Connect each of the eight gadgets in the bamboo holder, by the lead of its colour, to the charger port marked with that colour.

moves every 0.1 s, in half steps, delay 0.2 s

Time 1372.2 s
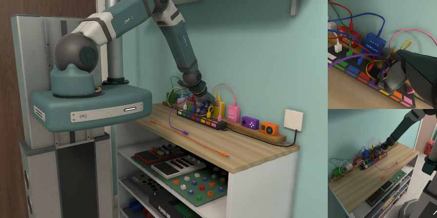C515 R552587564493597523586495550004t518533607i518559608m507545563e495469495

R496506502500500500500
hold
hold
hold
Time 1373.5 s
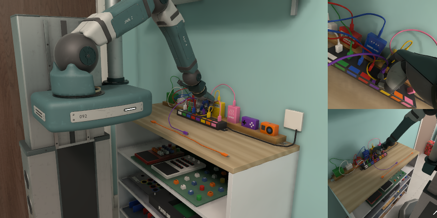C515 R552587565493597523586495550004t517533607i518559608m507545563e495470495

R499514502
R499516502
R499516502
hold
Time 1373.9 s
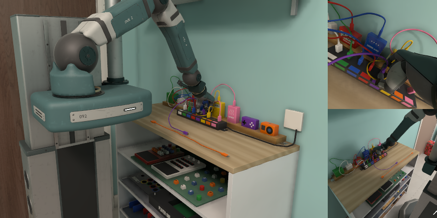C515 R552587565493597523586494550004t518533607i518559608m507545563e495470495

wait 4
R499516502
R498518503
R498520503
R498522503
R499524502
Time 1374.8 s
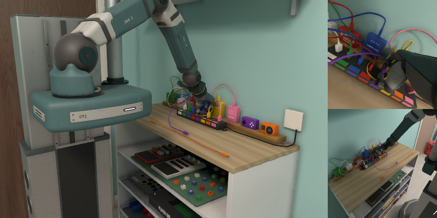C515 R552587565493597523586494550004t518533607i518559608m507545563e495470495

R499524502
R498524503
R498520503
hold
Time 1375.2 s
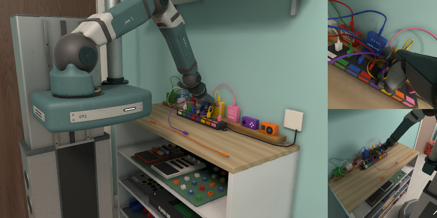C515 R552589565493597523586494550004t518533607i518559608m507545563e495471496

hold
R499520502
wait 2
R499514502
R499510502
R499504502
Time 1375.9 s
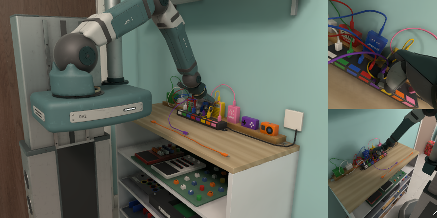C515 R552589565493597523586494550004t518533607i518559608m507545563e495471496

R500500500
R500498500
hold
hold
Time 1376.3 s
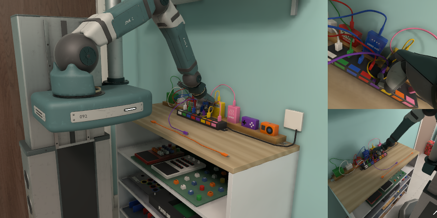C515 R552588565492597523586495550004t518533607i518559609m507545563e495471495

R498500499t503526482i505476482
Rt502516491i503486490m500499504
Rt500502497i500499497m500498508
Rt500497499i500504499m500500507
Ri500505499m500500508
Rt500496500
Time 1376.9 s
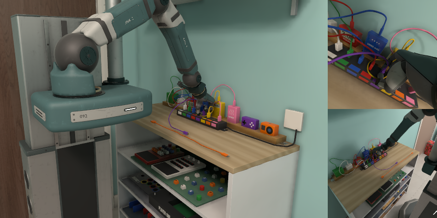C515 R551589565492597523586495550004t518533606i518561608m507543570e495470495

Rt500498500i500503500m499501506
Rt500500501i499502500
Rt500501500
R497498501
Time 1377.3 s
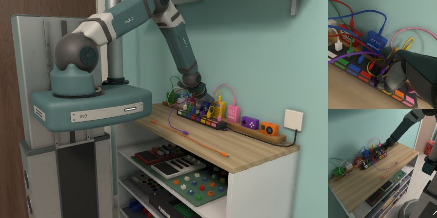C515 R552588565492597523586495550010t518529606i518565608m506544576e495470495

R497490501
R500480500i500499500
R501474498i500498500m500500499
R500470496
